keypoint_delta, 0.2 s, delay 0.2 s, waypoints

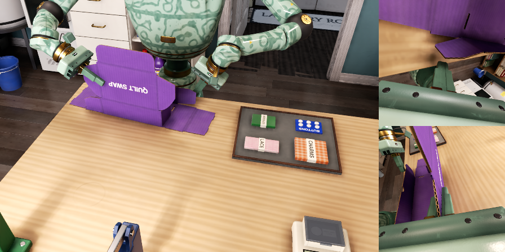R -265 575 930, 81 51 -30, -34 -1 -94, 2. L 28 677 1030, -47 87 17, -81 -50 30, 0. Base. Camera 1588, 0 63 78, 100 -1 0

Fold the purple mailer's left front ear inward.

R500505499498500497501500505 L483499447500500498500500498 B500500500
